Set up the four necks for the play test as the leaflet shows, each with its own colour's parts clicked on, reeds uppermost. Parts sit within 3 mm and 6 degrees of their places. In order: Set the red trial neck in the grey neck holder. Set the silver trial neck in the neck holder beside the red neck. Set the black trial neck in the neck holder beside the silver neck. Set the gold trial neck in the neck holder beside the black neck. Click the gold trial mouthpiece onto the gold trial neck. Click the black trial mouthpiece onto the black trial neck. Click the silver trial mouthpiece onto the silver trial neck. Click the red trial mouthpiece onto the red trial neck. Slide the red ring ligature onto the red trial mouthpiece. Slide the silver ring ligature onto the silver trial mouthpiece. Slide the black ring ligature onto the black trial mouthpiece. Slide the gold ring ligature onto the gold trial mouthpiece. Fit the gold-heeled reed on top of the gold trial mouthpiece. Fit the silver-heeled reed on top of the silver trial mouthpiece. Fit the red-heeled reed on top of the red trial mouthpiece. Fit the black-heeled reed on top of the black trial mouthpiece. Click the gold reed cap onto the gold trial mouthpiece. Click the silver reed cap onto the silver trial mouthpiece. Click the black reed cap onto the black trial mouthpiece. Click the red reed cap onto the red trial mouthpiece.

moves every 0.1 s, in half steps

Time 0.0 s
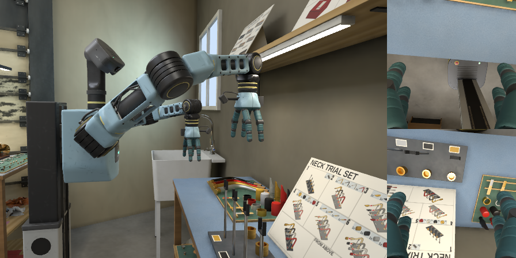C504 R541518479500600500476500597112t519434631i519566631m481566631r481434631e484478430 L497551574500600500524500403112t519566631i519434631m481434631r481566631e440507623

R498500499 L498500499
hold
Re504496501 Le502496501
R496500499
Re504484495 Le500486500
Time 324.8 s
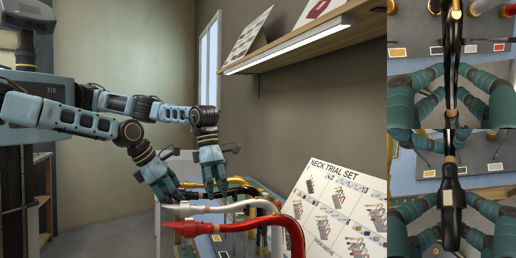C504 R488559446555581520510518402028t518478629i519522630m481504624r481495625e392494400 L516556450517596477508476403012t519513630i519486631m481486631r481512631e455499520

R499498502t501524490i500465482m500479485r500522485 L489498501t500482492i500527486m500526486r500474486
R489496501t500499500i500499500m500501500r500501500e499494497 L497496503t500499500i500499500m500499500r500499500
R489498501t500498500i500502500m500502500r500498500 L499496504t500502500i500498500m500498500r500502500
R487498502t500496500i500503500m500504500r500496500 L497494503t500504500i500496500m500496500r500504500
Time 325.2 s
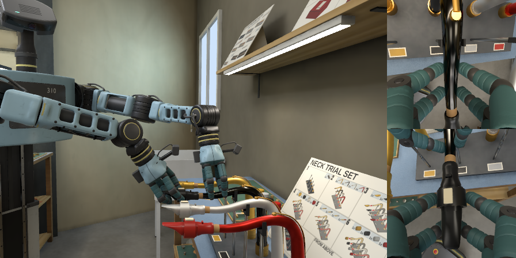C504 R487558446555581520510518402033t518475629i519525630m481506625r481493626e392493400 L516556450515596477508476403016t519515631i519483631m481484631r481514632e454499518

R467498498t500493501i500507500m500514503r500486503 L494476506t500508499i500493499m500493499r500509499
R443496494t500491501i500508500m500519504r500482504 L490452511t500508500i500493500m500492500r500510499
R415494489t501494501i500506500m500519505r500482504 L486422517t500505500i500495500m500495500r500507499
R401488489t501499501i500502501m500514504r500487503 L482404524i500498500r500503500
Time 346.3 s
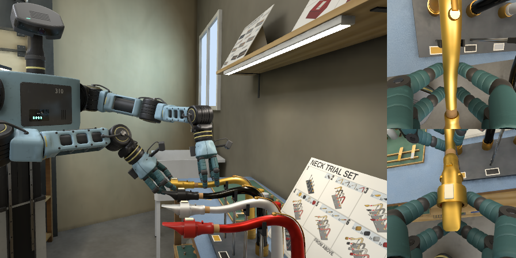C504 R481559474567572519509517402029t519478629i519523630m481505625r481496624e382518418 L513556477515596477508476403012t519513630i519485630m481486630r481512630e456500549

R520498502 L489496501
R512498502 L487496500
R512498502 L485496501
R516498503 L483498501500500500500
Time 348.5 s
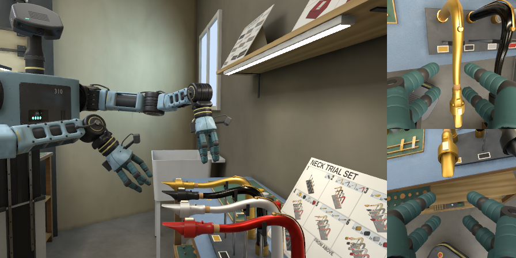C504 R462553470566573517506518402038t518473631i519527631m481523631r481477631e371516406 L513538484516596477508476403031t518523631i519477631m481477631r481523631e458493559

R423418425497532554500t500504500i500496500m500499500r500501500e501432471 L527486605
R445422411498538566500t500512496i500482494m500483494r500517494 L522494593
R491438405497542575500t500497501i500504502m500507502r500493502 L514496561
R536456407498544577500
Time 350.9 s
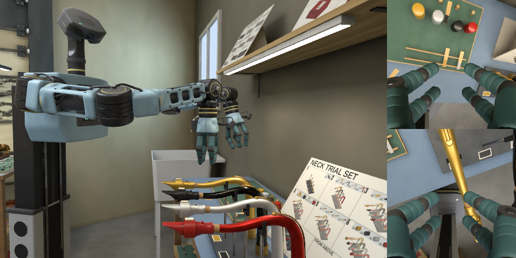C504 R511538482500600500480500402030t518477631i519523631m481523631r481478631e452496444 L548535556521596482533476409031t518523631i519477631m481477631r481523631e471493609

B547533570
B544531566
B540528559
B534524551
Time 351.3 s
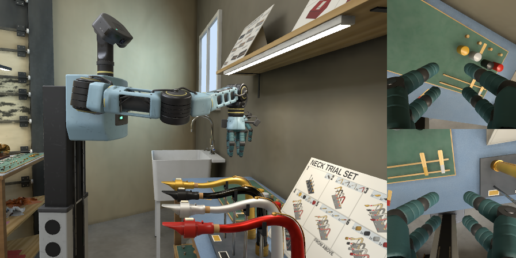C504 R541538525500600500502500400030t518477631i519523631m481523631r481478631e487496470 L560535605524596487553476419031t518523631i519477631m481477631r481523631e473493636

B528519541
B520514530
B512508517
hold
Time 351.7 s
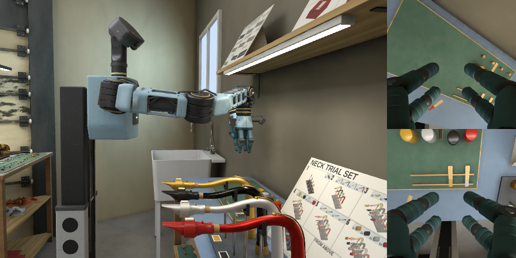C504 R550538545500600500512500401030t518477631i519523631m481523631r481478631e502496485 L562535627526596489560476424031t518523631i519477631m481477631r481523631e472493649

hold
hold
hold
hold
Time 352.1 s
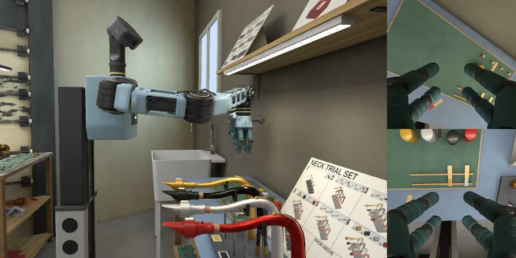C504 R549538544500600500512500401030t518477631i519523631m481523631r481478631e502496485 L561535625526596490560476424031t518523631i519477631m481477631r481523631e473493648

R504530508
R505560510
R503594505
R500612500500500500500
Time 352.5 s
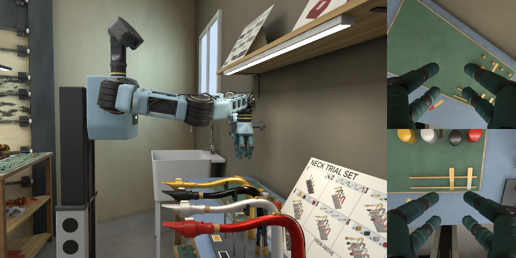C504 R551546546500600500512500401030t518477631i519523631m481523631r481478631e502500487 L562535626526596490560476424031t518523631i519477631m481477631r481523631e473493648

R497624497
R496628499
R496628499e486546518
R497624497
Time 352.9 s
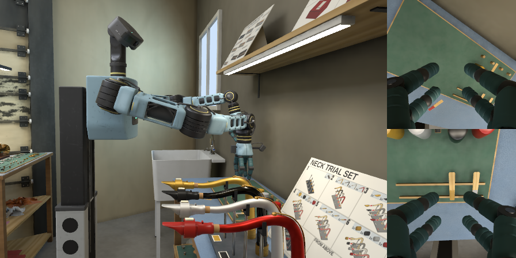C504 R551568546499600499512499401030t518477631i519523631m481523631r481478631e500509489 L562535626526596490560476424031t518523631i519477631m481477631r481523631e473493648

R497610497
R497592497
R497560497
hold
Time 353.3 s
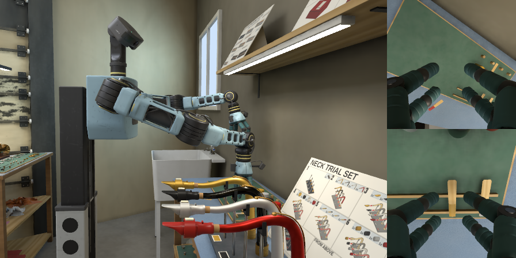C504 R551585546499600499512500401030t518477631i519523631m481523631r481478631e497515493 L561535626526596490560476424031t518523631i519477631m481477631r481523631e473493648

hold
hold
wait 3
R497498495
hold
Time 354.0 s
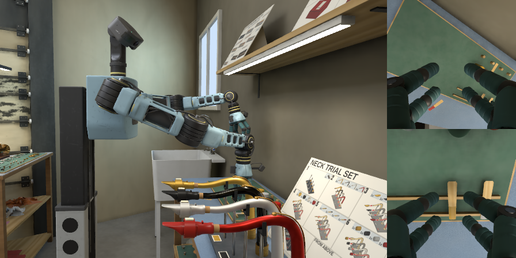C504 R551586546500600500512500401030t518477631i519523631m481523631r481478631e497516493 L562535626526596490560476424031t518523631i519477631m481477631r481523631e473493648

hold
hold
hold
R497514497
R495532496
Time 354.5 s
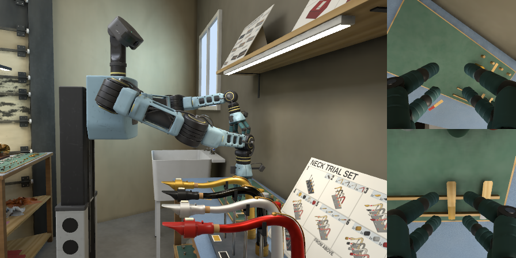C504 R551587545500600500512500401030t518477631i519523631m481523631r481478631e497516493 L561535626526596490560476424031t518523631i519477631m481477631r481523631e473493648

R495546496
R494550498
R496546499
R496538499t500505500i500494500m500495500r500505500
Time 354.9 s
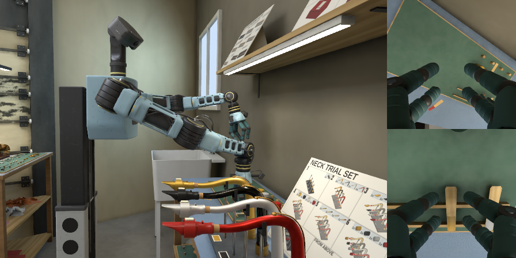C504 R550595545499600500512500401030t518477631i519523631m481523631r481478631e495519497 L562535626526596490560476424031t518523631i519477631m481477631r481523631e473493648

R497522497
R497510497t500505500m500495500r500505500
Rt500505500i500494500m500495500r500505500
Rt500505500m500495500r500505500
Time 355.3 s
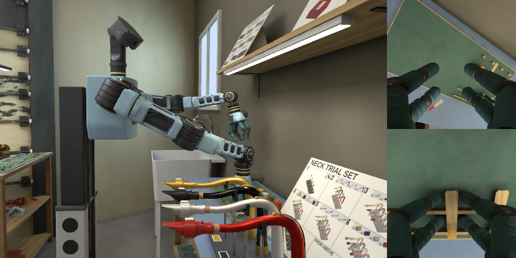C504 R550598545500600500512500401021t518481631i519518632m481518631r481483631e494519498 L561535626526596490560476424031t518523631i519477631m481477631r481523631e473493648

Rt500503499i500495499m500496499r500504499
Rt500505498i500491497m500493497r500508497
R496500499t500504498i500491497m500493497
R496496499m500494498 L496498494500502500500t500502500i500498500m500498500r500502500
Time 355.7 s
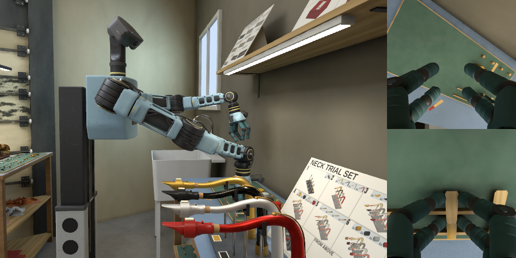C504 R550598545500600499512499401013t518486630i519515631m481514630r481487630e494519498 L561535626526596490560476424031t518523631i519477631m481477631r481523631e473493648

R496478499 L488500471494514498500
R496456499 L477500440489528494500
R494422498502498501500i500494498e517472459 L467504407483544493500
R488398498502492501500 L459504386480554491500
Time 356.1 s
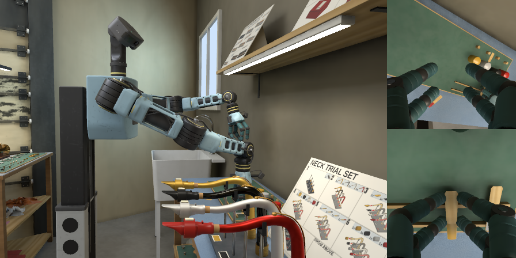C504 R550592546500600500512500401012t518486630i519514631m481514630r481487630e496518494 L559536618526595481549471418034t518525631i519475631m481475631r481525631e471495650

R463386503504474501500 L457506373476560490500
R438388511506452502500 L458506371476562490500
R410398517508428501500 L461504385478556491500
R394410523510412501500 L466504403481548494500
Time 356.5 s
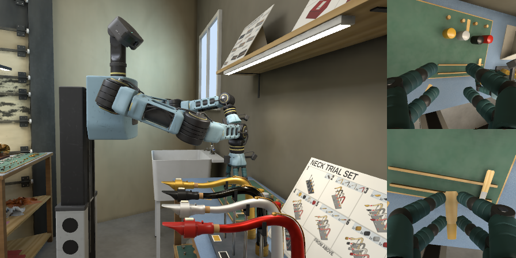C504 R544575547500600502529502404012t518486630i519514631m481514630r481487630e498513483 L553537599522590463520459411034t518525631i519475631m481475631r481525631e471499649

R393420526510404501500e504480461 L478502436487530496500
R398428528508400502500e505476478 L488500467492516498500
R408434531508400502500e507476492 L495500490
R416438534508398501500e508478502
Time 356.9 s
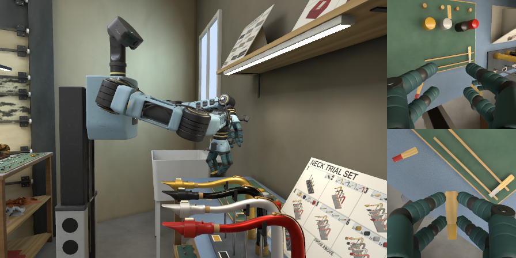C504 R525560552498600508580506441012t518486630i519514631m481514630r481487630e499509477 L549537588517587453503452412034t518525631i519475631m481475631r481525631e472501648

R422440534508398501500
R430442534508398501500
R436446534508400501500
R445448535508400501500
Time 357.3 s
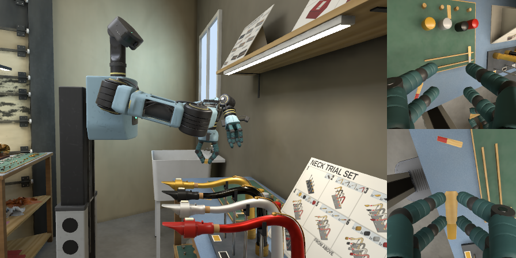C504 R512551558493599509600507497012t518486630i519514631m481514630r481487630e500506479 L549537589517587453503452412034t518525631i519475631m481475631r481525631e472501648

R450452537508400501500
R457454536508400501500
R462456538508400501500
R469460538506400500500e504472552
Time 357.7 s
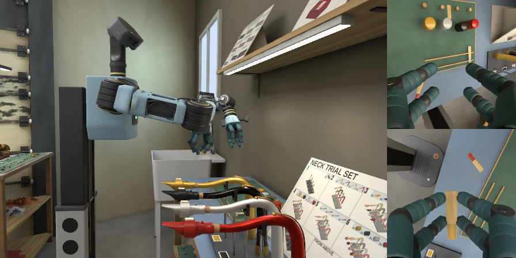C504 R505543565488599508584506554012t518486630i519514631m481514630r481487630e501503486 L550537589517587453503452412034t518525631i519475631m481475631r481525631e472501648

R477462539506400500500
R483466539508400501500
R495470541508400502500
R504476541508402502500
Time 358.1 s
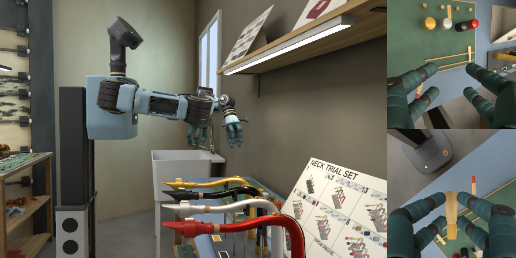C504 R502537571484599504545503589012t518486630i519514631m481514630r481487630e501498496 L549537589517587453503452412034t518525631i519475631m481475631r481525631e472501648

R511480539506412502500
R512486533506424502500e490470556
R508490520504450501500e494470532
Re498482514
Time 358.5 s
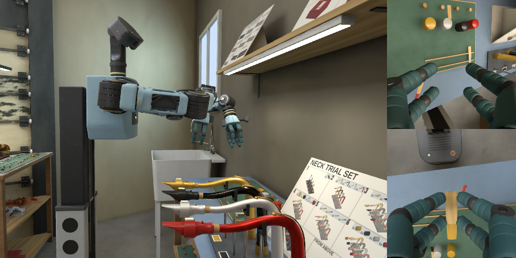C504 R504534578481598498493501600012t518486630i519514631m481514630r481487630e500493505 L550537589517587453503452412034t518525631i519475631m481475631r481525631e472501648

hold
hold
hold
hold
